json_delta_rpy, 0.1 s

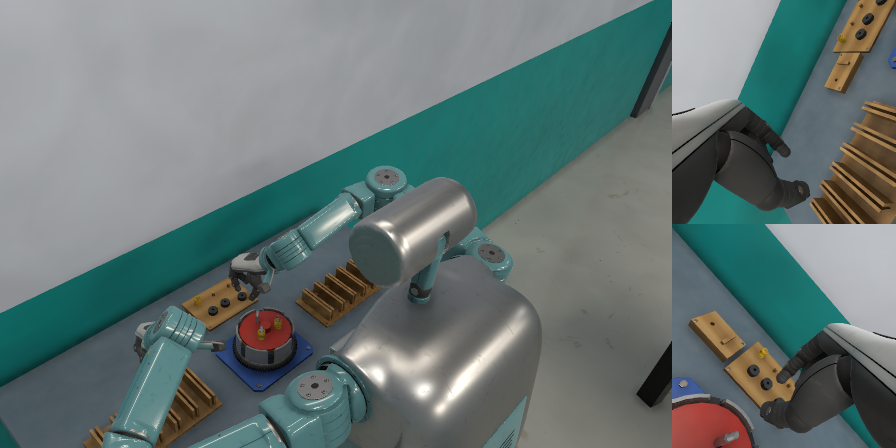R 510 28 148, 7 0 -100, 99 16 7, 15, tips 15 26 124, 15 68 126, 6 44 74. L 429 333 203, 7 26 -96, -97 25 -1, 21, tips 15 -22 125, 15 -72 126, 6 -43 74. Base. Camera -261 653 1142, 50 -61 -62, -72 -69 9

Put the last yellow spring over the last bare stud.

{"right": {"position": {"x": 20.4, "y": 4.6, "z": -7.3}, "rotation": {"roll": 0.4, "pitch": -0.3, "yaw": 3.9}}}
